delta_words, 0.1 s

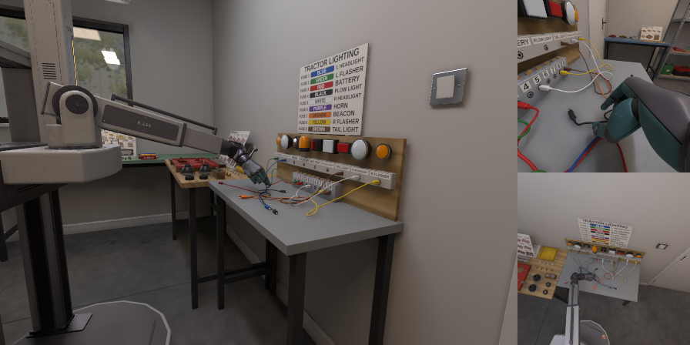R 44 244 1152, 59 80 6, 26 -11 -96, 11, tips 15 26 122, 15 68 123, 6 36 87, -9 31 78, -18 32 70. Base. Camera 1074, 0 17 99, 100 -2 0

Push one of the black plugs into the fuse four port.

R right 28 down 6 away 21 cw 6 tipright 2 open 1t500500500i500500500m500500499r500500499l500500500 B500500500
